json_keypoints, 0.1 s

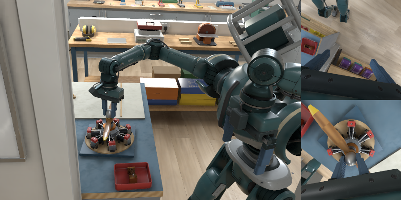R 490 -298 143, 0 0 -100, 73 -69 0, 29. L 306 281 352, 0 0 -100, 0 100 0, 110. Base. Camera 698 673 743, -33 -82 -47, -94 34 6
{"right": {"points": [490.0, -298.5, 262.9, 472.6, -281.2, 142.9, 507.9, -314.7, 142.8]}, "left": {"points": [306.5, 281.3, 471.5, 306.5, 346.2, 351.5, 306.4, 216.2, 351.6]}, "base": [0.0, 0.0, 0.000]}

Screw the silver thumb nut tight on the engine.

{"right": {"points": [490.5, -299.2, 262.9, 487.5, -288.4, 143.0, 493.2, -307.6, 142.8]}, "left": {"points": [306.7, 281.3, 471.4, 306.7, 346.3, 351.4, 306.6, 216.3, 351.5]}, "base": [0.0, -0.2, 0.000]}
